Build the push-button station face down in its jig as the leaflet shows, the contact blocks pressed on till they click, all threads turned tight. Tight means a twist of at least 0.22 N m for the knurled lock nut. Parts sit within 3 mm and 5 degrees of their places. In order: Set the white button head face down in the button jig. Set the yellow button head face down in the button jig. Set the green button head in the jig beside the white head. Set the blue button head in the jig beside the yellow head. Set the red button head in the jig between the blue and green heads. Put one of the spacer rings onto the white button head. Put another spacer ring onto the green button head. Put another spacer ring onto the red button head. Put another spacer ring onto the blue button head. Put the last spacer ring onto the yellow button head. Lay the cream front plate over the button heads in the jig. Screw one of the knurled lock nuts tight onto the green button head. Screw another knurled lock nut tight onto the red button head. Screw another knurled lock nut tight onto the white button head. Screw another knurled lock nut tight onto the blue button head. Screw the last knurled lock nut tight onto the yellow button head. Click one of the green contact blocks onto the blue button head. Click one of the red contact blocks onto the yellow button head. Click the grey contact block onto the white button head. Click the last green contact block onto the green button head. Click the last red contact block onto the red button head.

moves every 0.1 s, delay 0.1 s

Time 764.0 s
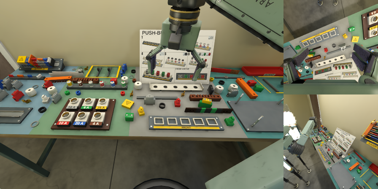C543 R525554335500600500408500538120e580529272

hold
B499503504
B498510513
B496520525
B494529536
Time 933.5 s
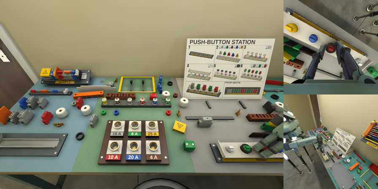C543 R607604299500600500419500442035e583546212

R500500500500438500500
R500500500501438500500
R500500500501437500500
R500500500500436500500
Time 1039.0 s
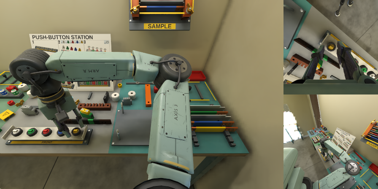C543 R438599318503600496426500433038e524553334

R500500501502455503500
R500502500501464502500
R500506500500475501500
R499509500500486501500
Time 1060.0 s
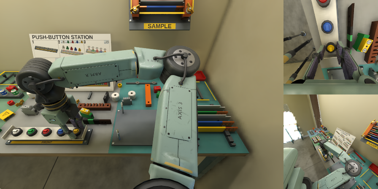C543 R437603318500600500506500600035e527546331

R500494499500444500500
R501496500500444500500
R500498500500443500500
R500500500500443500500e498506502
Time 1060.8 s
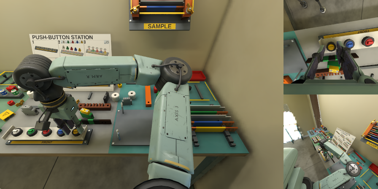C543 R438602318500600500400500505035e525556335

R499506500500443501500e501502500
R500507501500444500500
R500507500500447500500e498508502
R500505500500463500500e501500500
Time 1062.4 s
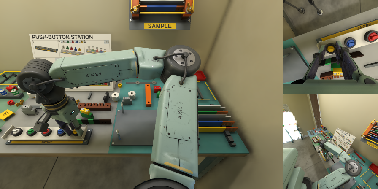C543 R437604318500600500409500541030e527545331

R501500500500556499500e499506503
R501500500500556499500e500499500
R501500500500557499500e500502501
R501500500500556499500e500500500
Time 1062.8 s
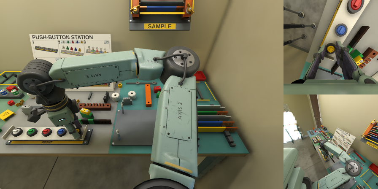C543 R437605318499600500466500594030e527546331

R501500500500552499500e500500500
R502500500500535499500
hold
hold
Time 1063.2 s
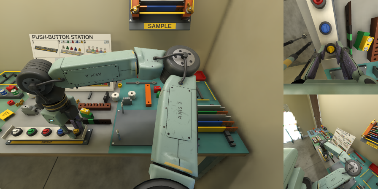C543 R437605318500600500524500597030e527546331

hold
R502500499500500500510
R502500500500500500505
hold
R500499500
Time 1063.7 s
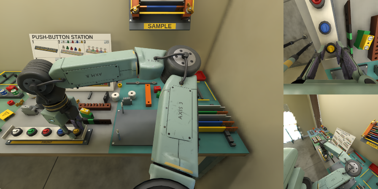C543 R437605318499600500525500597034e527545331

R499498500500487499500
R500496500500466500500
R500494500500449500500e496521508
R500493499500443500500
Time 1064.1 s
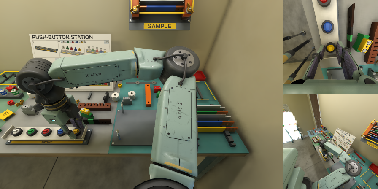C543 R437604318500600500504500600035e527547332

R500494499500441500500
R500497500500441500500e497512504
R500500500500442500500e499503501
R500500500500443500500e499503501
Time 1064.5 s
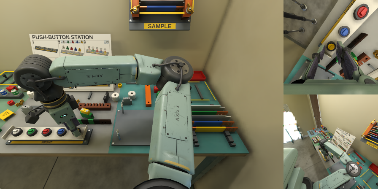C543 R438602318500600500430500572035e525555334

R500500500500442500500e500497499
R500500500500442500500
R500500500500441500500e500496499
R500500500500442500500e500499500
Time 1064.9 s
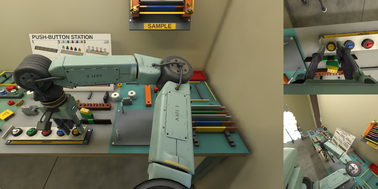C543 R438601318500600500400500499035e525555335

R500501501500442500500e501499500
R500505500499441500500e500501500
R500507500500442500500e500508502
R500507500500443501500e498517504
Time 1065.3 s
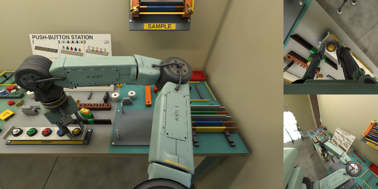C543 R437602318500600500433500425035e525555334

R500506500500452501500
R500503500500472500500
R500501500500489500488
R500500500500501500500
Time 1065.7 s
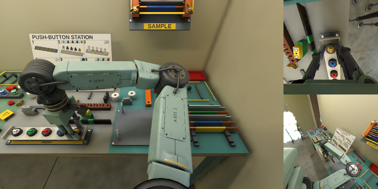C543 R438605318500600500491500400035e525561336

R500500501500518500500
R500500500500540499500
R500500500500556499500
R500499500500562499500
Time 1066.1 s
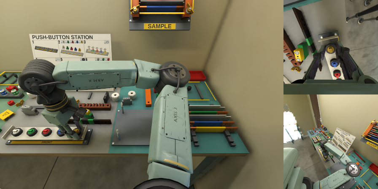C543 R437605318500600500468500405031e525559335

R501499501501562500490
R501499501501561500500
R501500501501562499500
R501499501500563499500e501483494
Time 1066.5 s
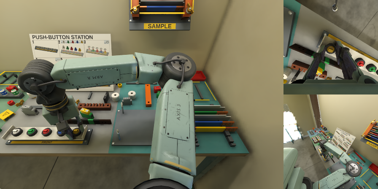C543 R437605318499600500407499463030e527550333

R501499501500564499500e500492497
R501499501500564499500e500497499
R501500500500564499500e500498499
R501500499500564499500e500497499
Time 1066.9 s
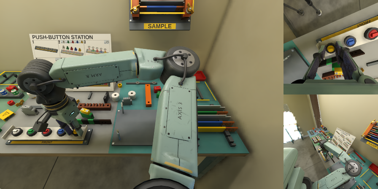C543 R437605318500600500412500547031e527546331

R501500500500552499500e500504502
R501499500500528500500
hold
hold
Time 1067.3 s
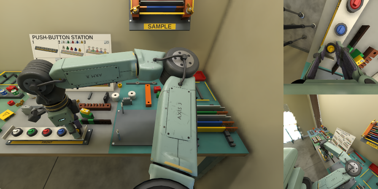C543 R437605318500600500459500591030e527547332

hold
R501500500500501499510
R501500500500501499505
R501500500500501500500
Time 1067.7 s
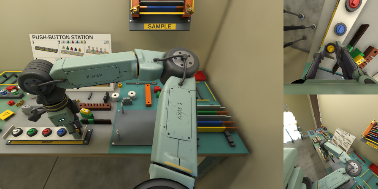C543 R437605318499600500460500592030e527547332

R500500500
R500497500
R500491499
R500482500
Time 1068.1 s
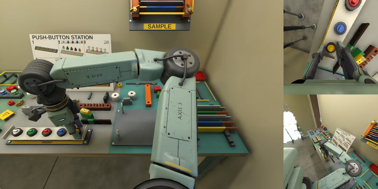C543 R438605318500600500461500592035e527547332

R502473502500502500500
R510468507500508500512
R523470515500518500500
R536478524500528499500
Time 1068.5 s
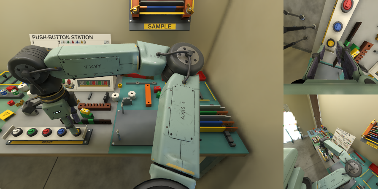C543 R439595319500600500465500594035e529543329

R545487530500535499500e544494480
R550494533500539500500
R552499534500540500500
R553500535500540499500e541506478
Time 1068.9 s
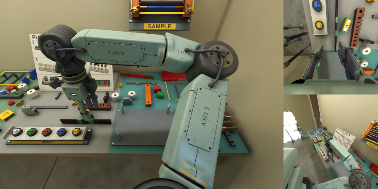C543 R456588330499600500510500599047e546539321

R552500534500540499500e536513482
R551500533500539499500
R552500534500540499500
R550500534500539499500
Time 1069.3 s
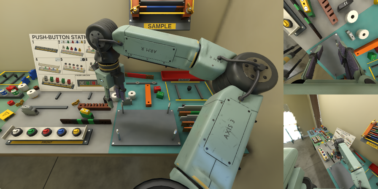C543 R475588342499600500557501582047e561542312

R550500534500540499500
R551501534500540499500
R551500533501539500500
R550502533501539500500
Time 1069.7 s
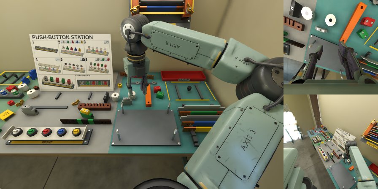C543 R499588357500600499595501531047e570540302

R551505534501539499500
R545511530500535499500
R536517524500528499500
R524520517500519499500
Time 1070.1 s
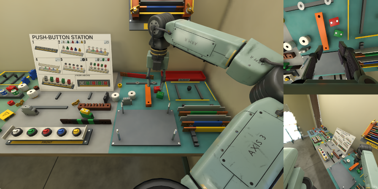C543 R519590370500600500598500478047e573539298

R512518509501509499500
R504513503501504500500
R500507500
R500503500
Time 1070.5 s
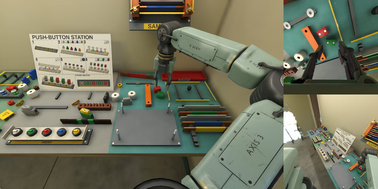C543 R526597375500600500592500461047e574542298

hold
hold
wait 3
R499507498500500500497
R498514497
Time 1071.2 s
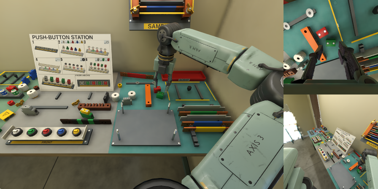C543 R526598375500600500592500460047e574542298

R499522498
R499526499e505514502
R500524499e504514503
R500517500500500500483
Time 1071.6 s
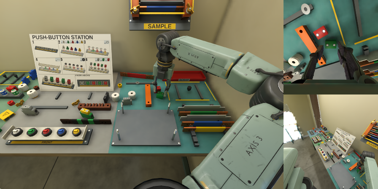C543 R526606374500600500592500460044e576546298

R500509500
R500504500
hold
hold
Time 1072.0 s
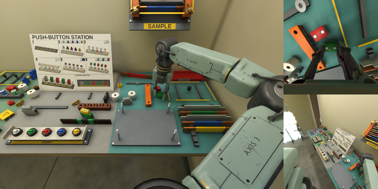C543 R526610374500600500592500460036e576548299

R500495500500500500490
R500487500
R500472500
R499460499500499500500
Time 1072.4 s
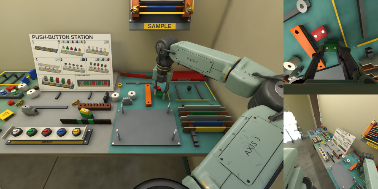C543 R526608374500600500592500460035e576547298

R495454497500497500500
R488455494500493500500e493489502
R473465485500485500500e494500508
R458476476500476500500e493502511
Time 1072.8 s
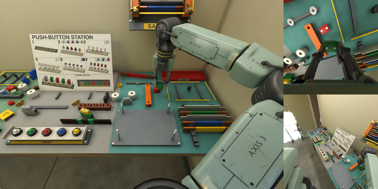C543 R524591373500600500593500464035e574541298

R447488470499471500500
R443495468499469500500
R444499468499468500500
R443500468500468500500
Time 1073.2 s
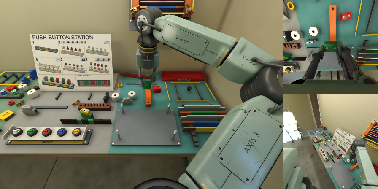C543 R504585362500600500600500501035e570541302

R443500468500468501500
R443500468499468501500
R444500469499469501500
R443501468500468501500
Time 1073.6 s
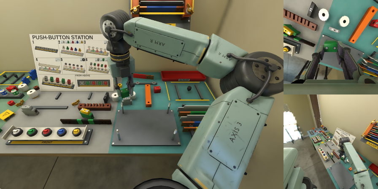C543 R481584349500600500589500545035e561540311

R444501468500468500500
R444500468500468500500
R443500468499468501500e451503525
R444500468499469501500e449505522
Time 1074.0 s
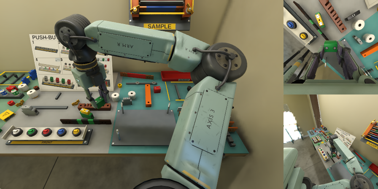C543 R457584336501600500560499580035e544540322

R443503468500468501500e444505520
R446507470500470501500
R455516475500475501500
R465523480500480501500
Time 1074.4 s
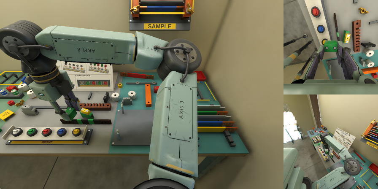C543 R437585325501600500524500597035e523541330

R480524489500489501500
R492519496500496501500
R499512500
R500506501
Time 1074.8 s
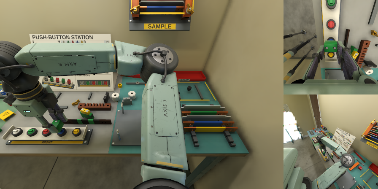C543 R424594318500600500500500600035e513545333

hold
hold
hold
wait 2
R500503500
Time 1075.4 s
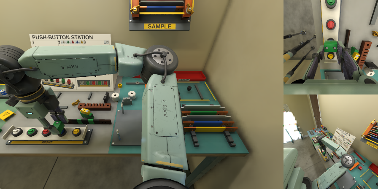C543 R424596318500600500501500600035e513546333

R501506500
R501508500500499500500
R500507500
hold
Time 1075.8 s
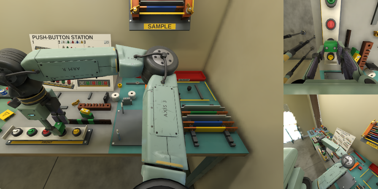C543 R424598318499600500500500600035e513547334

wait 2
R500503500
R500506500
R500509500
R500512500
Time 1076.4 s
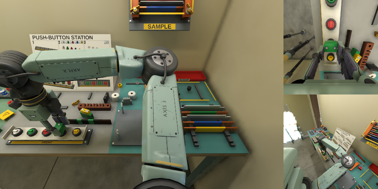C543 R424599318499600501500499600035e513548334

R500515501
R500516501
R500517501
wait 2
R500512500
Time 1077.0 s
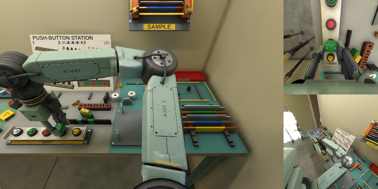C543 R424599318499600501500499600035e513548335

R500508500499500499500
R500503500
R501499500
R501497500
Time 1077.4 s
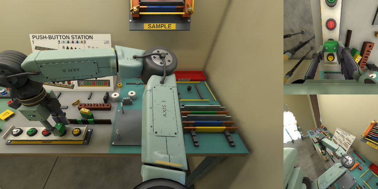C543 R424599318500600500500500600035e513547334

hold
R500497500
R500497500
hold
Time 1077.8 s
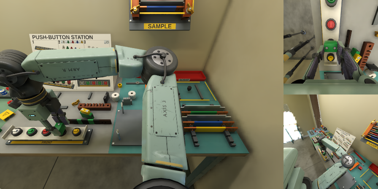C543 R424599318500600500500500600035e513547334

hold
hold
R501500500
R501502500
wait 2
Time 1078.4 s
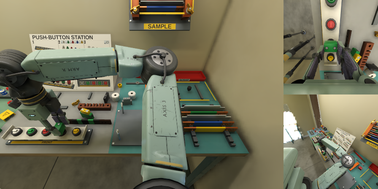C543 R424599318500600500500500600035e513547334

hold
hold
R500500500500500500510
R501500500500500500509
hold
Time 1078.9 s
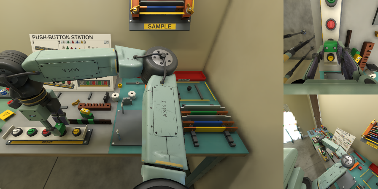C543 R424599318500600500500500600036e513547334

hold
R499497500
R499492500
R503485502500501500500
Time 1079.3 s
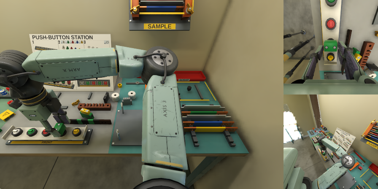C543 R424598318500600500500500600044e513547334

R509478505500504500500
R520477513500509501497
R533483522500514502497
R545490530500519502500
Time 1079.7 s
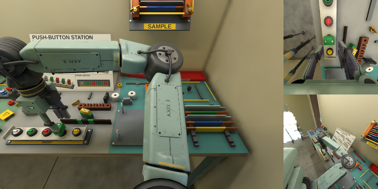C543 R427592319500600500503500600044e517544332

R550495533500521501500e553505488
R553498535501523501500e553507485
R553500535501523501500
R552500534501522501500
